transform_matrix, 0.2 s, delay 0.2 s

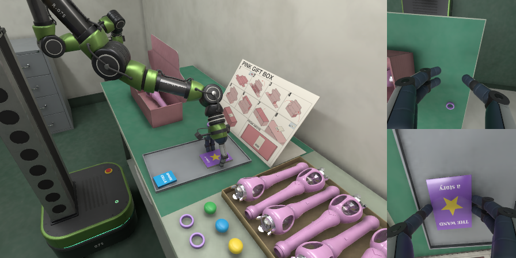R 549 -517 21, 0 0 -100, 6 100 0, 72, tips 0 -44 145, 12 45 146, -12 45 146. L 397 350 153, 0 -8 -100, -1 100 -8, 39, tips 0 29 146, 12 -28 147, -12 -28 147. Base. Camera 176 -1077 628, 36 73 -58, 90 -44 0
right matrix: -0.998 0.057 0.000 0.549 0.057 0.998 0.004 -0.517 0.000 0.004 -1.000 0.021; gripper: 0.072; thumb: 0.000 -0.044 0.145; index: 0.012 0.045 0.146; middle: -0.012 0.045 0.146
left matrix: -1.000 -0.014 -0.002 0.397 -0.014 0.996 -0.085 0.350 0.003 -0.085 -0.996 0.153; gripper: 0.039; thumb: 0.000 0.029 0.146; index: 0.012 -0.028 0.147; middle: -0.012 -0.028 0.147
base: 0.000 0.000 0.000

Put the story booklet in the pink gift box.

right matrix: -0.998 0.056 -0.002 0.548 0.056 0.998 0.007 -0.516 0.003 0.006 -1.000 0.039; gripper: 0.057; thumb: 0.000 -0.040 0.145; index: 0.012 0.044 0.146; middle: -0.012 0.044 0.146
left matrix: -1.000 -0.014 -0.003 0.397 -0.014 0.996 -0.084 0.350 0.004 -0.084 -0.996 0.153; middle: -0.012 -0.027 0.147
